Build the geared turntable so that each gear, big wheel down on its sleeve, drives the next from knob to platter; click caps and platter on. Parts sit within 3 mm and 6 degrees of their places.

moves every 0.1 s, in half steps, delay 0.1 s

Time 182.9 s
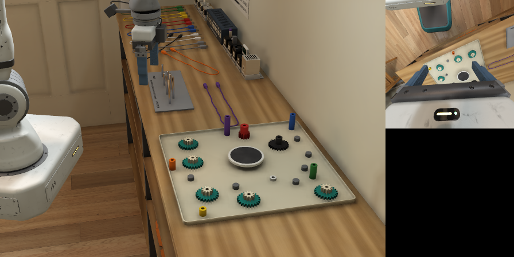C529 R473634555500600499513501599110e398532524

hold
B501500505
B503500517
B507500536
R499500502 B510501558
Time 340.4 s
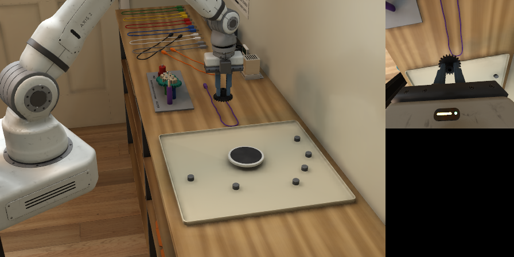C529 R520680623500600500599500513019e463564577

R408482574
R406484574499502502500
R406486574499502502500
R409492572
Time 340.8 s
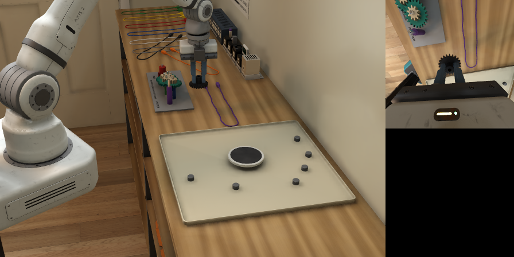C529 R501676638500600500599500511019e453560583

R412500570502502501500
R422508563
R445516544
R468518524
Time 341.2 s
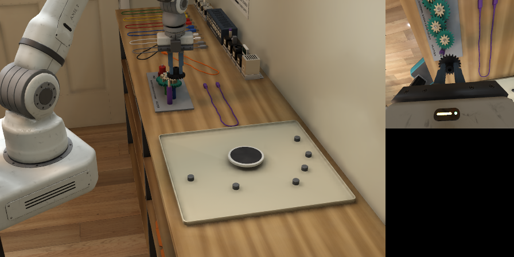C529 R483676652500600500599500510019e444561590

R487512510
hold
hold
hold
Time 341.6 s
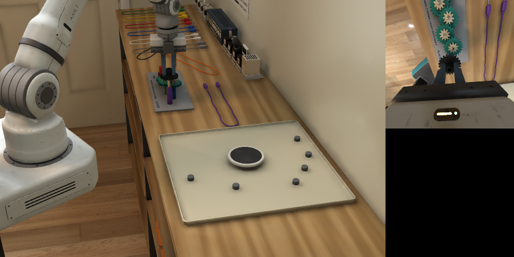C529 R479679655500600500599500510019e443562593

R501500498
R501502498
R499504497
R499506497
R499508497
R500510500
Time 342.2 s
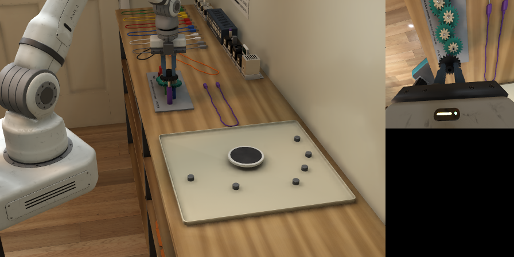C529 R479680655500600500599500510019e443562593

R500512500
R500510500
R500510500
R500510500
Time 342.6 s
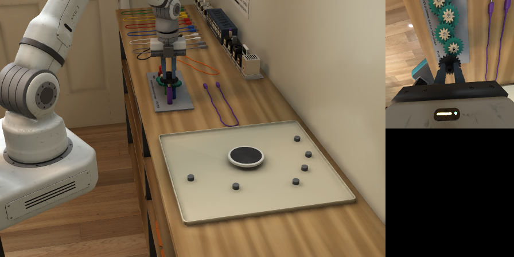C529 R479682655500600500599500510019e443563594

R500510500
R500510500
R500510500
R500510500
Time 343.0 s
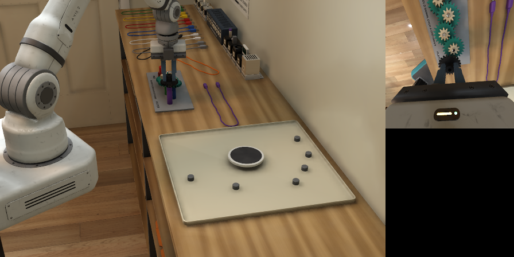C529 R479684655500600500599500510019e444564594

R500510500
R500510500
R501510498
hold
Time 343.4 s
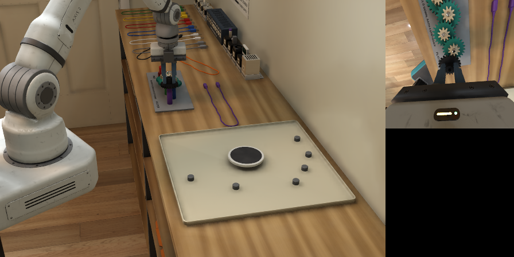C529 R479686655500600500599500510019e444565595

R500502500
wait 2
R500500500500500500514
R500500500500500500511
hold
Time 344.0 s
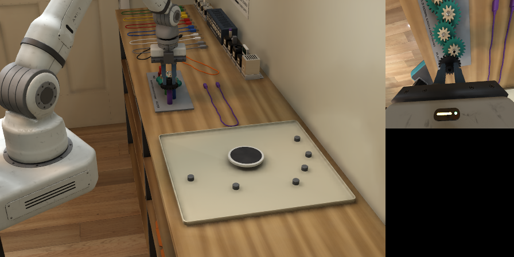C529 R479687655500600500599500510019e444566596

hold
hold
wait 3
R500482500
R503464499
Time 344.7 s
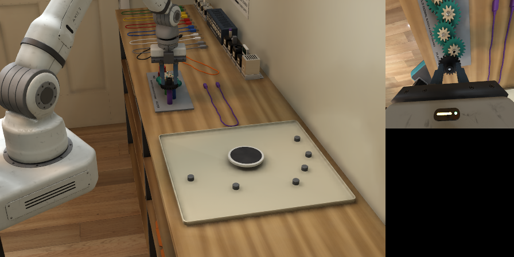C529 R479687655500600500599500510030e444566596

R510444491500498500500
R522440479500494500500
R546446463500484500500
R566462452500472500500
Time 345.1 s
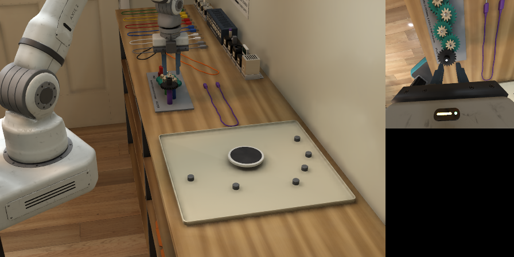C529 R482676652500600500599500513030e443561591

R575480449498464499500
R575492451498460499500
R571500454500460500500
R571504454500460500500
